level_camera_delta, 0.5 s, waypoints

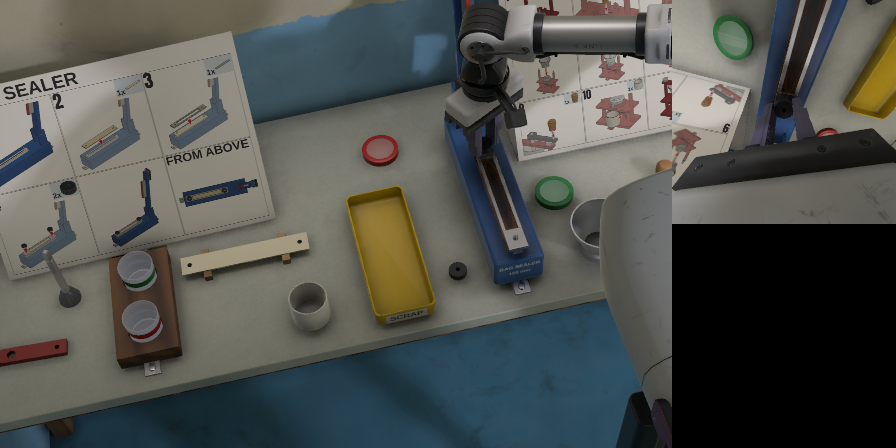R 87 1290 1094, 0 100 0, -77 0 -63, 24. Camera 1384, -8 80 59, 99 10 0

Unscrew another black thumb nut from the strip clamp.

R500500500500454500511
